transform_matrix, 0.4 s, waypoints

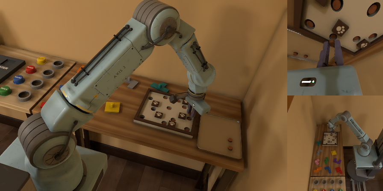R 490 -348 59, 1 1 -100, 71 71 1, 15. Base. Camera -249 -307 726, 74 16 -65, 28 -96 7
matrix: -0.708 0.706 0.014 0.490 0.706 0.708 0.008 -0.348 -0.004 0.015 -1.000 0.059; gripper: 0.015
base: 0.000 0.000 0.000

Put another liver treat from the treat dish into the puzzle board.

matrix: -0.965 0.261 0.010 0.490 0.261 0.965 0.012 -0.235 -0.006 0.014 -1.000 0.056; gripper: 0.011
